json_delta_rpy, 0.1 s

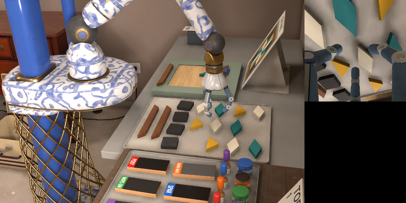R 536 14 856, 1 -3 -100, 62 -78 3, 55, tips 0 -35 147, 31 18 146, -31 18 147. Base. Camera 718 -1303 1594, -27 84 -46, 96 27 -7

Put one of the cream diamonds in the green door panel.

{"arm": {"position": {"x": 2.7, "y": -12.0, "z": -3.0}, "rotation": {"roll": 0.5, "pitch": 0.1, "yaw": -1.4}}}
